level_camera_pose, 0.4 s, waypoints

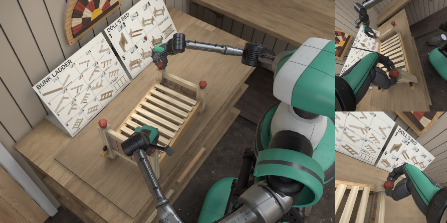R -38 1108 1048, -1 100 0, -64 0 77, 24, tips 14 25 124, 25 64 125, 6 63 125, -10 43 56, -21 42 51. L -64 1042 575, -2 100 0, -25 -1 -97, 25, tips 15 -24 124, 24 -64 125, 7 -64 125, -10 -42 57, -22 -41 51. Base. Camera 1320, 0 82 58, 100 0 0
R490777512499600500436500577024t500500500i500500500m500500500r500500500l500500500 L484760394498600500475499403025t500500500i500500500m500500500r500500500l500500500 B500500500

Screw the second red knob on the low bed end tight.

R490778512500600500492500600009t503529490i497486495m499485494r500501500 L484761394499600500424499435010t502472491i497514495m499514494r499499499l500501501
